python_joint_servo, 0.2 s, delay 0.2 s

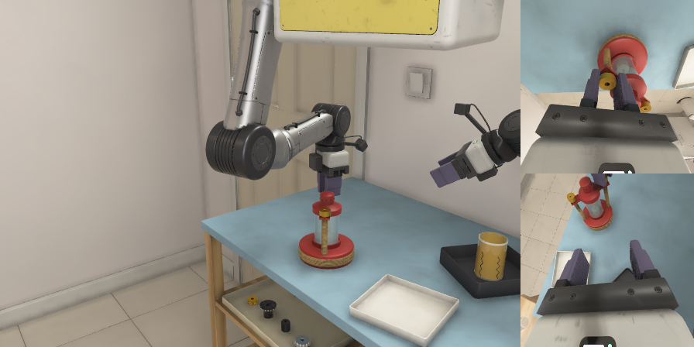R joints 15 34 -60 112 73 -51 122, 278 -5 239, -17 80 -58, 98 22 0, 66. L joints -27 -3 5 121 0 -94 149, 224 252 153, 0 0 -100, -43 -90 0, 25. Torso joints 666. Base. Camera -713 -417 598, 68 65 -33, 69 -73 -3
right.servo_j([0.258, 0.590, -1.053, 1.948, 1.272, -0.892, 2.133])
right.gripper.move(0.066)
left.servo_j([-0.470, -0.053, 0.092, 2.108, -0.005, -1.634, 2.594])
left.gripper.move(0.025)
torso.move(0.666)
base.move(0.000, 0.000, 0.000)

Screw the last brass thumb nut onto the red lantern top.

right.servo_j([0.258, 0.589, -1.053, 1.946, 1.273, -0.892, 2.131])
left.servo_j([-0.461, 0.241, -0.120, 2.098, 0.162, -1.603, 2.117])
left.gripper.move(0.017)
